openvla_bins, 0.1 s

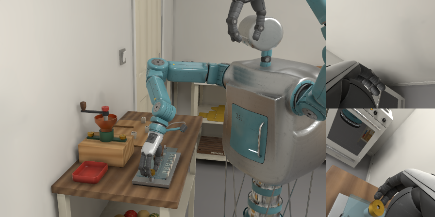R -41 223 1173, -1 95 31, -53 26 -81, 35, tips 15 22 124, 24 72 125, 6 72 125. L 193 -171 763, -1 95 30, 88 -13 45, 45, tips 15 -17 124, 21 -77 125, 4 -77 125. Base. Camera 1471, 1 -95 -30

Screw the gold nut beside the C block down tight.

128 128 128 127 104 120 94 128 128 128 128 128 128 128 128 128 128 128 128 128 128 128 119 128 128 128 128 128 128 128 128 128 128 128 128
